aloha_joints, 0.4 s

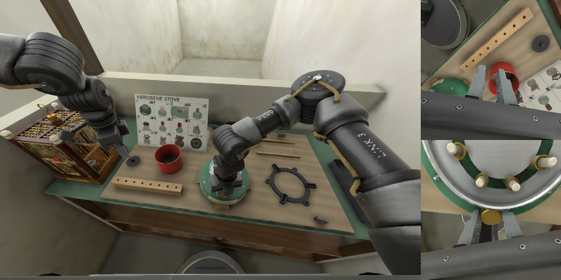R joints 98 4 -114 120 -66 -5 12, 381 -54 97, 2 0 -100, 21 -98 0, 34. L joints 130 41 -121 124 -71 23 108, 437 291 284, 0 0 -100, 87 49 -1, 20. Torso joints 753. Base. Head 0 45. Camera 130 0 651, 71 0 -71, 0 -100 0
[2.271, 0.722, -2.108, 2.172, -1.243, 0.400, 1.883, 0.18, 1.710, 0.064, -1.982, 2.095, -1.156, -0.089, 0.201, 0.31, 0.753, 0.000, 0.000, 0.000, -0.002, 0.789]

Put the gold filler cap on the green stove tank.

[2.271, 0.721, -2.109, 2.167, -1.244, 0.402, 1.879, 0.18, 1.700, 0.063, -1.988, 2.087, -1.152, -0.097, 0.193, 0.01, 0.752, 0.000, 0.000, 0.000, -0.002, 0.789]
